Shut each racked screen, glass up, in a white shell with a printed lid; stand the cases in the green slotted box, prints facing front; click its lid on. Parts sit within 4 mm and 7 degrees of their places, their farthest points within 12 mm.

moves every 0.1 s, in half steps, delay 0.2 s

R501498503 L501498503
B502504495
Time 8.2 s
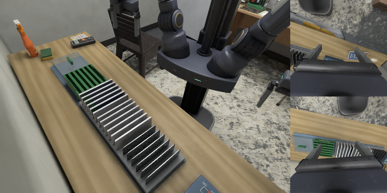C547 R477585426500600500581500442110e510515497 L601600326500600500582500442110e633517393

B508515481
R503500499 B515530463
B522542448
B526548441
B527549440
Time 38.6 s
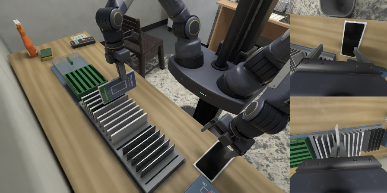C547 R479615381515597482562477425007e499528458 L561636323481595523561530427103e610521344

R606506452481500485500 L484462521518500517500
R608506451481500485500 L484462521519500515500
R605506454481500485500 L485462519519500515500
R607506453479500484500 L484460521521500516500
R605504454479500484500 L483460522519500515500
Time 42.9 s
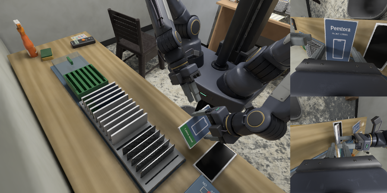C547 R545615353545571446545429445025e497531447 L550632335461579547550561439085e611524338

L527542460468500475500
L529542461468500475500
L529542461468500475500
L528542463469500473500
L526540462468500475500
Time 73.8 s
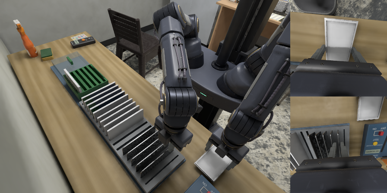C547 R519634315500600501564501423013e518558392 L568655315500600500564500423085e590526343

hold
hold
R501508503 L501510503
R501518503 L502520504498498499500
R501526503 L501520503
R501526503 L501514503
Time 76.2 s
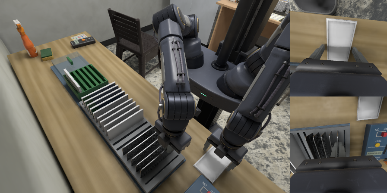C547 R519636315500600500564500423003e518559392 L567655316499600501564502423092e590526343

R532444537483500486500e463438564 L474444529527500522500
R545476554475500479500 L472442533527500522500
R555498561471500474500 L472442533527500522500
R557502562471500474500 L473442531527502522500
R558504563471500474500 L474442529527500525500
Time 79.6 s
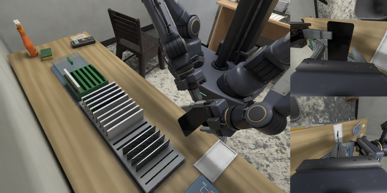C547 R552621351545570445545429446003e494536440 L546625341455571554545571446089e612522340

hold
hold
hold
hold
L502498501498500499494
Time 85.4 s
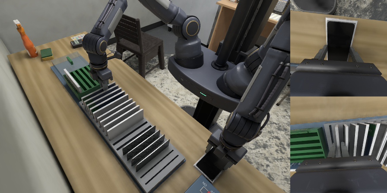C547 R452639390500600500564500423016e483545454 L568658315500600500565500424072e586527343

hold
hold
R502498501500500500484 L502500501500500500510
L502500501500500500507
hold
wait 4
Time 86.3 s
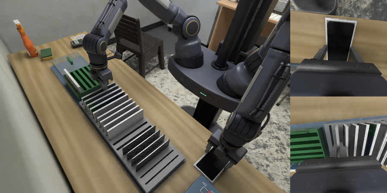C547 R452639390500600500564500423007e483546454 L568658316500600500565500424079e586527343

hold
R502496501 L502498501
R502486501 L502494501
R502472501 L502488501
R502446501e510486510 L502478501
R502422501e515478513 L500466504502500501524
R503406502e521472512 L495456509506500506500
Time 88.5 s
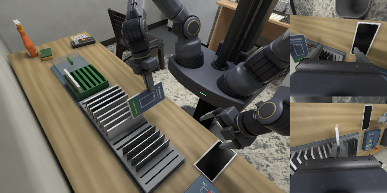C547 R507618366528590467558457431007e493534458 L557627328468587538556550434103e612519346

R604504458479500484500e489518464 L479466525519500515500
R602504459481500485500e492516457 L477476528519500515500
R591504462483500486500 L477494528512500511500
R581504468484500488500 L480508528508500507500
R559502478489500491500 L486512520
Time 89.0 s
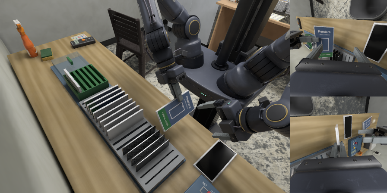C547 R534619355540578452550438440007e491536449 L551618333457574552548567444103e614520345

R540500486492500493500 L493508512
R520500493 L499504506
hold
hold
R501498503
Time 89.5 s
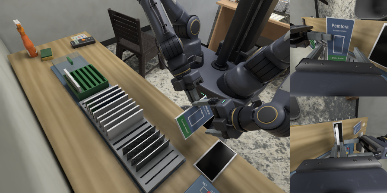C547 R548620349545571446545429445007e492538441 L548620337455571554546571446103e612521343

L501500503
L496508511502502501500
L494516519503502502500
L492520523
L492518518
L493510512
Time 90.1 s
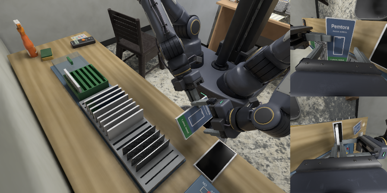C547 R548620349545571446545429445007e492538441 L547622339455570556545572447103e610522342

L497504505500498500474
hold
hold
hold
hold
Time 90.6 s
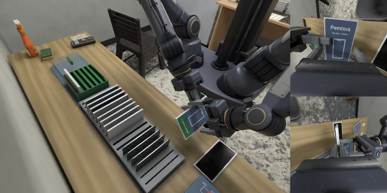C547 R548620349545571446545429445007e492538441 L546625342454569556545572447103e609522341

hold
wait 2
R501498503499500502513
hold
hold
R499498502500500500500
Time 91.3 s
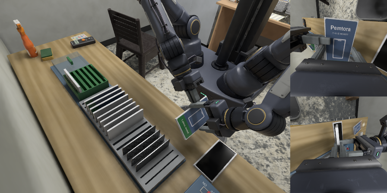C547 R548620349545571446545429446007e492538441 L546625342454569556545572447085e609522341

hold
hold
R501498503500500500505 L502500501
R498494508 L505508496497502501500
R493486512 L512518486493500496500
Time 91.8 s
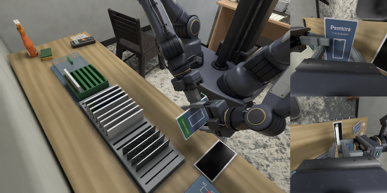C547 R548620349545571446545429446025e492538441 L546625342454569556545572447085e609522341

R485476522 L521532475484500488500
R481468526 L526542466477500480500
R482470524 L528546463472500477500
R488478516 L527546460468500475500
R497490510 L529544461468500475500
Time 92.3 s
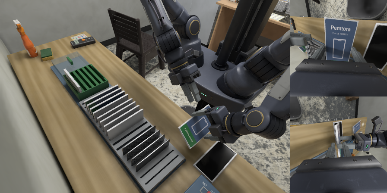C547 R545615353545571446545429445025e492536447 L550633335462580547551560439085e607523340

L529542461468500475500
L530542460468500475500
L527542460470500476500e444504517
L527540460470500476500e436508519
L528540463470500476500
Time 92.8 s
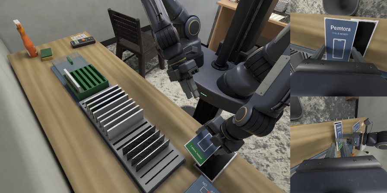C547 R544613354545571446545429445025e492536451 L557644325481596522561529426085e600523343

L524532470475498479500
L518522476479498484500
L511510485489500491500
hold
hold
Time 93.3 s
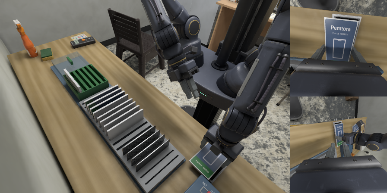C547 R544613354545571446545429445025e492536451 L563653316499600500564501424085e584525348

L501500503
hold
hold
hold
R499498502 L501500503
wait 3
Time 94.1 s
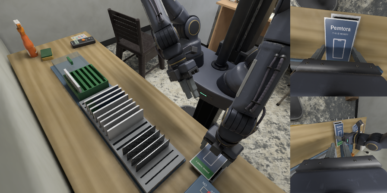C547 R543613354545571446545429445025e491536451 L563654316500600500564500423085e583526348

L509502500498500496500
L516506500495500493500
L518508501495500493500
L516510500496500495500
L512510500
L507508499
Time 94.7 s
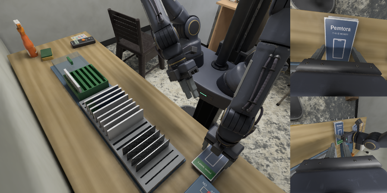C547 R543613354545571446545429445025e491536451 L566655316504600498564496423085e581526349

L505504503
L506500506
L506500506499500502500
L505502503498500503500
L504502500
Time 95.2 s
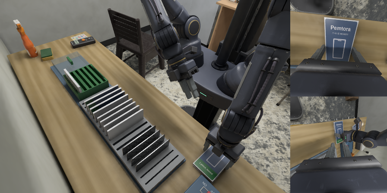C547 R543613354545571446545429445025e491536451 L568657317504600497564495424085e580527348

R502500501 L504500498
L502502497502500504500
L501504498508500507500
L502504501
L502504501
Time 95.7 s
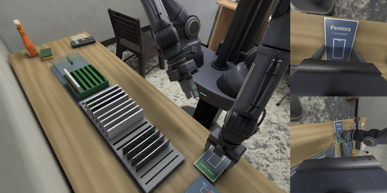C547 R543613354545571446545429445025e491536451 L568658316501600498564497424085e582527347

hold
hold
hold
L502508501
L502510501
L502510501
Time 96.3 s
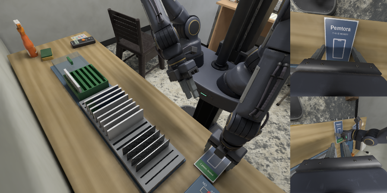C547 R543613354545571446545429445025e491536451 L568658316500600500564500424085e584528344

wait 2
L502496501
L500482504501500503500
L492460514508500507500
L482446524517500514500
L472448533525500521500
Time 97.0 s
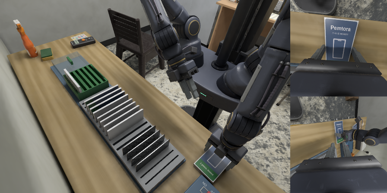C547 R543613354545571446545429445025e491536451 L568656316499600501565501424085e585527344

L468454537528500523500
L465458538530500524500
L464458539531500527500
L466458540531500527500
L466456540531502527500
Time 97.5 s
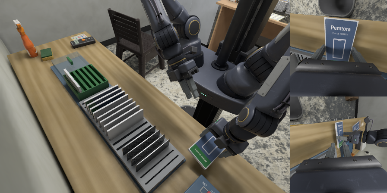C547 R543613354545571446545429445025e491536451 L560644325480595523561530427085e600523343

L465456538530502524500
L467456539530500524500
L465450542528500523500
L465448542523500520500
L470456536515500513500
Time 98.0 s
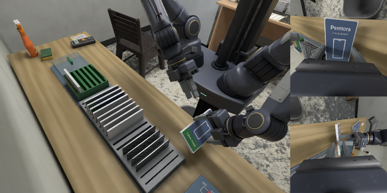C547 R543613354545571446545429445025e491536451 L551633335461579547551562440085e607524339

L482472524
L492484514
hold
L501498503
hold
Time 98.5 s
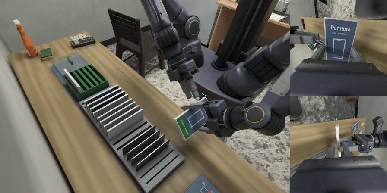C547 R543613354545571446545429445025e491536451 L545625341455571554545571446085e610522341

R502500501
R509510496499500502500
R515520490
R518526485501500503500
R517526482
R513520485
R510514490
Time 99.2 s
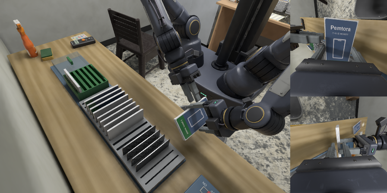C547 R546617352544571446546430445025e492536446 L545625341455571554545571446085e610522341

R506508494
R504504498500500500482
hold
hold
hold
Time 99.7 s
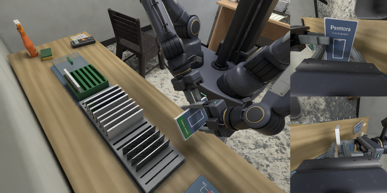C547 R548620349544572446546430445025e493537441 L545625341455571554545571446085e610522341

hold
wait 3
L502498501500500500518
hold
hold
hold
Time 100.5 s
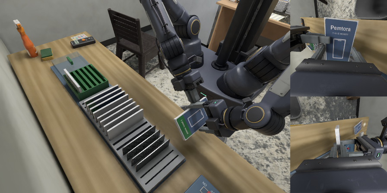C547 R548620349544572446546430445010e493537441 L545625341455571554545571446085e610522341

R502498501
hold
R501500503
R494506510 L504492498
R483512518499498502500 L509484492
R458510529499490506500 L518472480
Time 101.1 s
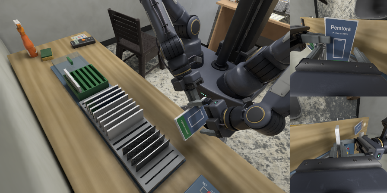C547 R548621349544572446546430445010e493537441 L545625341455571554545571446103e610522341

R434502539500480512500 L524464474
R414494546502472517500e455538567 L522466478
R405490550501468519500e461536568 L515476486
R402490550501466519500e472528558 L506488494
R402490550503466520500e481522549
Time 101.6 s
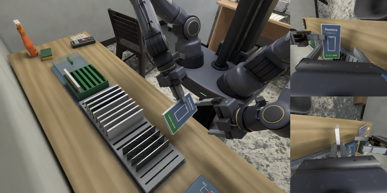C547 R533622358545576453560436453010e486542451 L550618335455571554545571446103e614521344

R402490550503466520500
R401490549503466520500
R400488551503466520500
R402488550503466520500
R401488549503466520500
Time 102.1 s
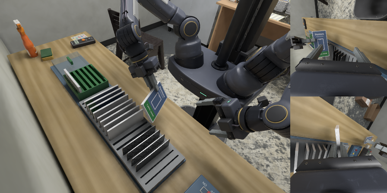C547 R507620371543584468582448474010e481548464 L550617335455571554545571446103e615520344

R402488548503466520500e491514511
R399490548503466520500
R399488548503466520500
R398488550503466520500
R400488547502466522500
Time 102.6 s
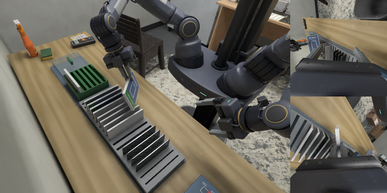C547 R481617383536592482593464500010e479551469 L550617335455571554545571446103e615520344

R397488547502466522500e491514500
R399488548503468520500e490516497
R399488548503468520500e491516495
R398488546502466522500
R399488544502466522500
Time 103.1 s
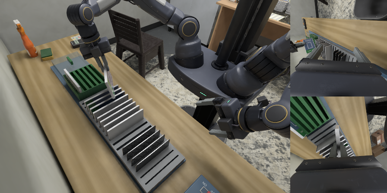C547 R454614396523597493594480528010e478553469 L550617335455571554545571446103e615520344

R397488547503466520500
R398494546502470517500
R399500544502472517500
R405506542501478514500
R416510538500482512500
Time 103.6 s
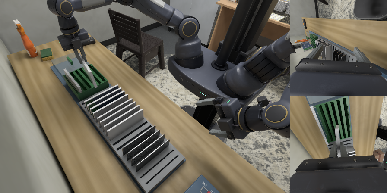C547 R427612407508600499584494554010e476557466 L550617335455571554545571446103e615520344

R438510529500486509500
R463506516501492507500
R485500505
R496498502
hold
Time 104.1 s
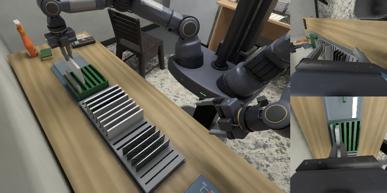C547 R410615415500600500577500564010e473563462 L550617335455571554545571446103e615520344

hold
hold
hold
R504496498 L503498499
hold
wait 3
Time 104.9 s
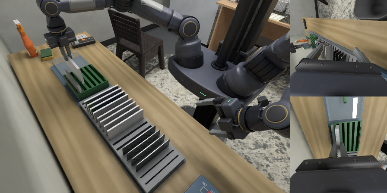C547 R410615415500600500577500564010e473563461 L550617335455571554545571446103e615520344

hold
hold
L503500499
hold
hold
L502498501
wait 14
R503506502497500498500e494514506
R503518502496500495500
R502532504496500495500
R502538501497498498500
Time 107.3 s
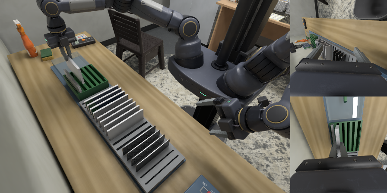C547 R410616415501600499577500564010e473563462 L550617335455571554545571446103e615520344

R502530501
R502520501498500499500
R503510499
R504506500
R505502503
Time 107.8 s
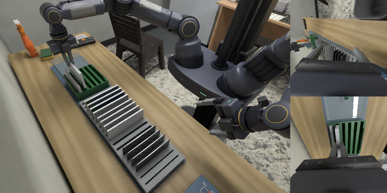C547 R410623415503600497577500564010e471567464 L550617335455571554545571446103e615520344

R505500507
R503498506
R501498505
R499498502
R497500501
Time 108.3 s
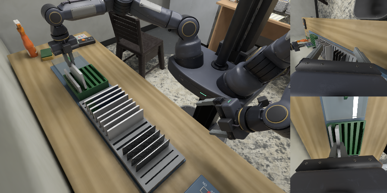C547 R410624416503600497577500564010e471567465 L550617335455571554545571446103e615520344

R498500499502500501500
R501502498503500502500
R504502498504500505500
R506502497504500505500
hold
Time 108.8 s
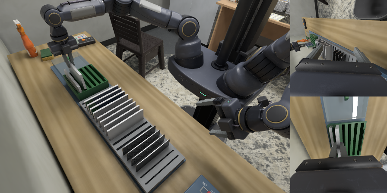C547 R409625416502600499577499564010e471568464 L550617335455571554545571446103e615520344

hold
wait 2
R503508499
R503520499502500501500
R504538500
R503554499
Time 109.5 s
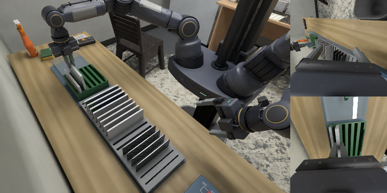C547 R410626415500600500577500564010e471567464 L550617335455571554545571446103e615520344

R503564499
R502564501
R502554501
R502540501498500499510
R502534501498500499506
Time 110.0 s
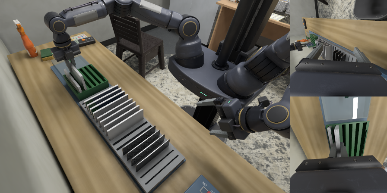C547 R410632415500600501577499564011e470569464 L550617335455571554545571446103e615521344

hold
hold
R499506502
R503480502
R505466499500498500500
